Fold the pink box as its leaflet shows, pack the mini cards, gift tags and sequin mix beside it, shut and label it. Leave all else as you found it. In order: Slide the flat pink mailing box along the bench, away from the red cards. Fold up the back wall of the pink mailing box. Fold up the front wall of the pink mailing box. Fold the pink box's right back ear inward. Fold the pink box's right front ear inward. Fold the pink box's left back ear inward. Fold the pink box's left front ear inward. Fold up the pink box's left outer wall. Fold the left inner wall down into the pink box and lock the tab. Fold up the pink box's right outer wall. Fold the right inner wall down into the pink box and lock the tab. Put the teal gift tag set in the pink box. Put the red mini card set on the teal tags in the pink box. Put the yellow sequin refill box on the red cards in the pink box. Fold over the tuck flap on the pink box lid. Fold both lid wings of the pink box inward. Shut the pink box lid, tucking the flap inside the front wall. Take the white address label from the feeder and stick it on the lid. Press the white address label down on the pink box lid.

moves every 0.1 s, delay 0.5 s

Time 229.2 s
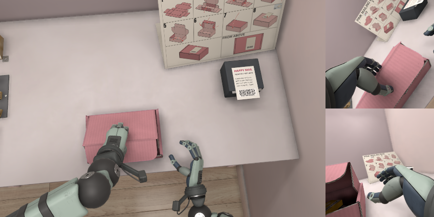C575 R514726276434531569555456571044t512511604i518567606m504568605r489568602e549668207 L473709278500600498493498400054t513493605i517426605m503427605r490431602e418643219

R499500506504487486500
R499500505503487486500
R498500505503488486500 Lt500501500
R498500505503488487500
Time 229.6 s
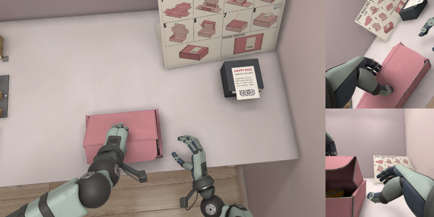C575 R514726279430542558530444577044t512511604i518567606m504568605r489568602e548666208 L473710278500600498493498400055t512494605i517426605m503427605r490432602e418643219

R497499505503487487500 Li500501500
R497499505504487486500
R497499505504487486500
R497498505503487486500
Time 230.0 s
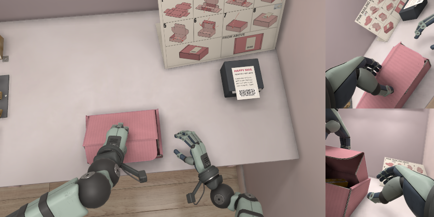C575 R514727282430554546502436577044t512511604i518567606m504568605r489568602e547667208 L473710278500600498493498400056t512495605i517426605m503427605r490432602e418643219

R496498505503487486500
R496498506504487486500
R496498506504488486500
R496498505503488487500
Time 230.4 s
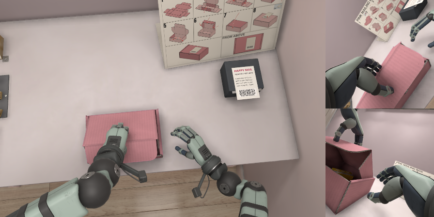C575 R513728284434566536474435572044t512511604i518567606m504568605r489568602e546669208 L473710278500600498493498400056t512495605i517426605m503427605r490432602e418643219

R495498503502490490500
R498498502502494493500
R500497501503497494500
R498496500502496495500
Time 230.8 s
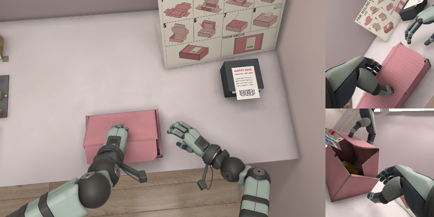C575 R512728287443577527448440561044t512511604i518567606m504568605r489568602e546673208 L473710278500600498493498400056t512495605i517426605m503427605r490432602e418643219

R496496499501494495500e499501500 Le502502501
R495497500501494496500
R492498498501494497500 Lt500502500i500497500m500497500r500496500
R490506497 Lt501500500i500501500m500501500r500501500
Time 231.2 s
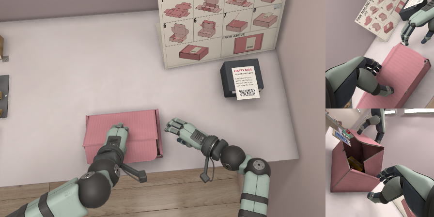C575 R511728289450583524435446554044t512511604i518567606m504568605r489568602e548686206 L473710278500600498493498400056t512496605i517426605m503427605r490432602e418642219

R490507498501499499500 Li500501500m500501500r500501500
R491512497 Lt500499500
R493512497
R496508496
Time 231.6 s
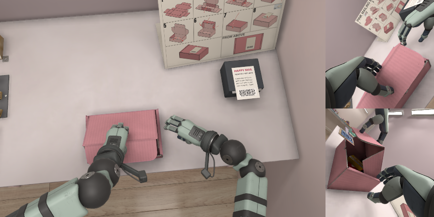C575 R510728290454586521428449548044t512511604i518567606m504568605r489568602e547686206 L473709278500600498493498400057t512496605i517426605m503427605r490431602e418643219

R498506496i499499500
hold
R497504497i499496500
hold
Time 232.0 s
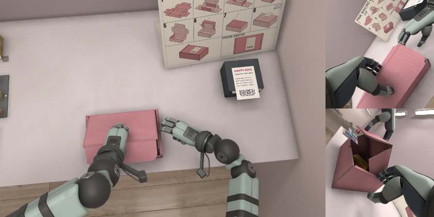C575 R507732291454586522428449547044t512511604i518568605m504568605r489568602e545689206 L473710278500600498493498400058t513497605i518426605m503427605r490432602e418643219

Ri500495500
Ri500495500
Ri500494500 L498500499501498500500r500499500
L496501497504495500500t500501500m501500500r500494500
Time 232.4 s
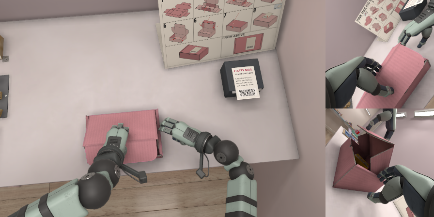C575 R507732290453586522428449547046t512511604i518570605m504568605r489568602e545690205 L473709278500600498493498400057t512496605i518426605m503427605r490432602e418643219

Ri500494500 L496502497507495500500t500496500i500504500m500502500r500497500
Ri500493500 L497504498509497499500t500493500i500505500r500502500
L499505498510499499500
L499505498511500500500t500493500i500505500m500503500r500504500
Ri500492500 L499505499510500500500i500506500m500504500r500503500
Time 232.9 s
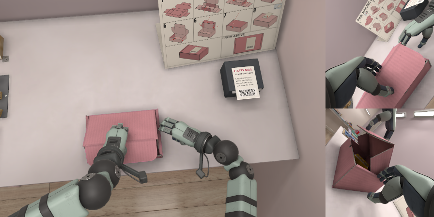C575 R507732290453585523428448547045t512511604i518570605m504568605r489568602e545690206 L473709278500600499495499400057t512496605i518426605m503427605r490432602e418643219

L499504500509500500500t501495500m500505500r500503500
L499504500508500500500t500494500i500505500r500503500
L499504499508500500500i500505500r500503500
Ri500492499 L498505499510500500500t500493500m500503500r500503500
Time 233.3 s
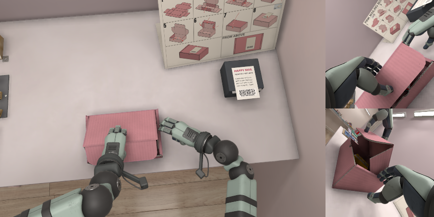C575 R506732290453585523428448547045t512511604i518569605m504568605r489568602e545690206 L472711277500599515499515401051t512492605i518428605m503429605r490432603e416643219

Ri499491499 L498507499513500500500i499505500r500502499
L498509498515499500500t500493499m500503499
L499510498516499500500i500504500m500503500r500501500e510516506
L499511498515500500500t500498500i500501500m500501500
